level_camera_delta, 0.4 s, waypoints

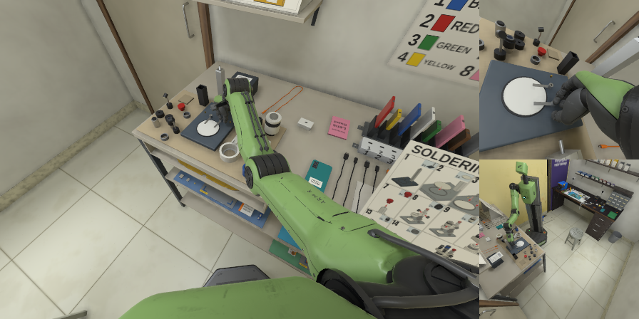R -66 547 594, 1 100 1, -46 -1 89, 14, tips 15 32 124, 24 61 125, 6 61 125, -10 40 66. Base. Camera 604, 0 82 58, 100 0 0

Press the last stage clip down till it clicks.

R500515499500500500501t500500500i500500500m500500500r500500500 B500500500
